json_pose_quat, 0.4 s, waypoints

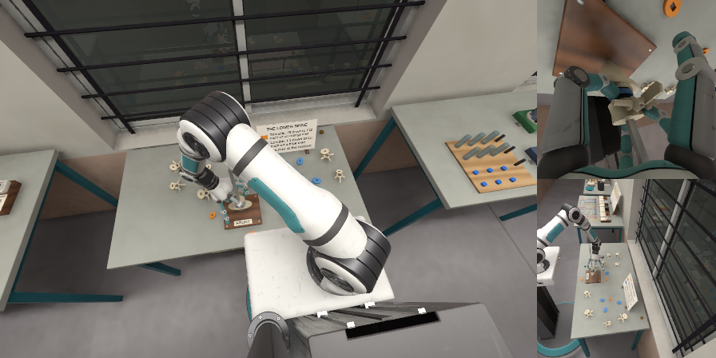R 389 240 115, -20 -53 -83, -28 -78 56, 50, tips 0 -30 131, 93 -30 142, 19 26 134, -22 29 139, -95 -31 143. Base. Camera 6 179 981, 47 -8 -88, -16 -99 0
{"arm": {"position": [0.389, 0.240, 0.115], "rotation": [0.288, 0.941, -0.167, -0.053], "gripper": 0.050, "thumb": [0.000, -0.030, 0.131], "index": [0.093, -0.030, 0.142], "middle": [0.019, 0.026, 0.134], "ring": [-0.022, 0.029, 0.139], "little": [-0.095, -0.031, 0.143]}, "base": [0.000, 0.000, 0.000]}

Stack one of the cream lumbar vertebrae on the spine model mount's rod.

{"arm": {"position": [0.419, 0.296, 0.135], "rotation": [0.284, 0.943, -0.167, -0.053], "gripper": 0.061, "thumb": [0.000, -0.035, 0.136], "index": [0.109, -0.036, 0.132], "middle": [0.023, 0.031, 0.138], "ring": [-0.024, 0.034, 0.146], "little": [-0.111, -0.036, 0.130]}, "base": [0.000, -0.001, 0.000]}
